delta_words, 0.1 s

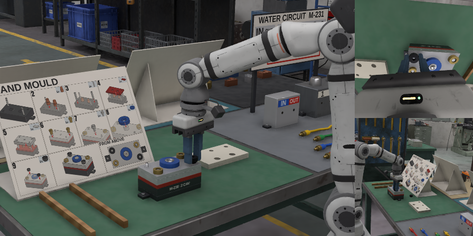R 47 539 1390, 0 100 0, -68 0 -73, 25. Base. Camera 624, 0 30 95, 100 -1 0

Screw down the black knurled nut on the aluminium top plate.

R right 0 cw 6 close 4 B500500500
